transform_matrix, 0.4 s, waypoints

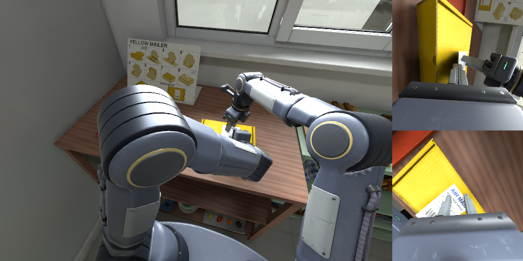R 551 38 89, 6 13 -99, 90 -44 0, 30. L 468 22 107, 76 30 -57, 58 6 81, 0. Base. Head 18 48. Camera 47 25 599, 63 21 -74, 32 -95 0
right matrix: 0.431 0.900 0.065 0.551 0.891 -0.435 0.132 0.038 0.147 0.001 -0.989 0.089; gripper: 0.030
left matrix: -0.277 0.583 0.764 0.468 0.953 0.062 0.297 0.022 0.126 0.810 -0.573 0.107; gripper: 0.000
base: 0.000 0.000 0.000
head: 0.322 0.836

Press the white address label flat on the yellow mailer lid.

right matrix: 0.429 0.901 0.064 0.551 0.892 -0.434 0.128 0.038 0.143 0.002 -0.990 0.086
left matrix: -0.276 0.583 0.764 0.467 0.953 0.061 0.298 0.021 0.127 0.810 -0.572 0.108; gripper: 0.018
head: 0.319 0.836
